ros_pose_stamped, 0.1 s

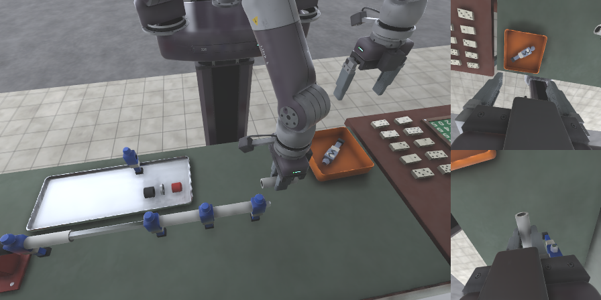R 479 37 926, 1 -1 -100, 100 0 1, 23. L 339 263 1053, 0 0 -100, 0 -100 0, 94. Base. Camera 733 -126 1390, -62 9 -78, 16 99 -2
right_pose: {position: {x: 0.4785, y: 0.0373, z: 0.9256}, orientation: {x: 0.706, y: 0.708, z: 0.000, w: 0.005}}
right_gripper: {position: 0.0226}
left_pose: {position: {x: 0.3390, y: 0.2626, z: 1.0533}, orientation: {x: -1.000, y: 0.000, z: -0.002, w: 0.000}}
left_gripper: {position: 0.0939}
base: {forward: 0.0000, left: 0.0000, turn_left: 0.000}

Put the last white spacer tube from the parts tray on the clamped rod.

right_pose: {position: {x: 0.5163, y: 0.0573, z: 0.9270}, orientation: {x: 0.706, y: 0.708, z: 0.004, w: 0.003}}
right_gripper: {position: 0.0167}
left_pose: {position: {x: 0.3391, y: 0.2627, z: 1.0532}, orientation: {x: -1.000, y: 0.000, z: -0.002, w: 0.000}}
base: {forward: -0.0001, left: 0.0002, turn_left: 0.001}
